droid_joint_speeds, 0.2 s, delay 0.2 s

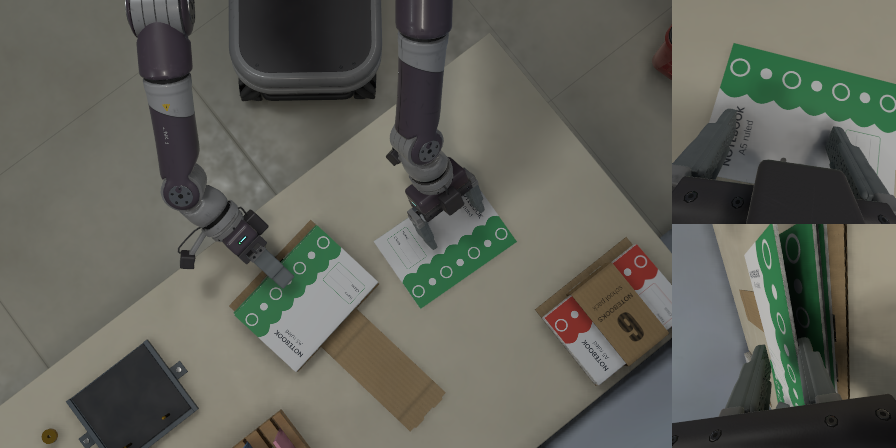R joints -2 73 4 49 -89 -38 -26, 751 -26 48, 62 64 -46, -32 -33 -89, 30. L joints 0 56 5 76 118 -23 -90, 665 272 21, 48 35 -80, 60 -80 0, 94. Torso joints 668. Base. Camera 812 63 1362, -11 0 -99, 2 100 0

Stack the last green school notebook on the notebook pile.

[0.00, 0.00, 0.00, 0.00, 0.00, 0.00, 0.00, 0.68, -0.24, -0.46, 0.30, 0.49, -0.25, 0.03, 0.54, 0.00, 0.000, 0.000, 0.000, 0.00]
